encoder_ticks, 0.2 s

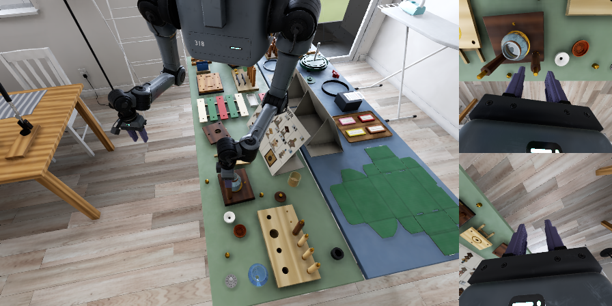R joints -20 11 2 128 33 -111 138, 299 -328 281, 0 0 -100, 21 -98 0, 38. L joints -11 -6 -8 105 -56 -98 -9, 326 104 187, 0 -1 -100, 94 33 0, 42. Torso joints 786. Base. Camera 767 295 974, -58 -24 -78, -34 94 -3
1823,2173,2073,3500,2421,785,3622,38,1925,1982,1957,3240,1416,930,1947,42,786,0,0,2048

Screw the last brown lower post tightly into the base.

1823,2173,2073,3500,2421,786,3622,38,1922,1987,1947,3251,1439,923,1987,42,786,0,0,2048
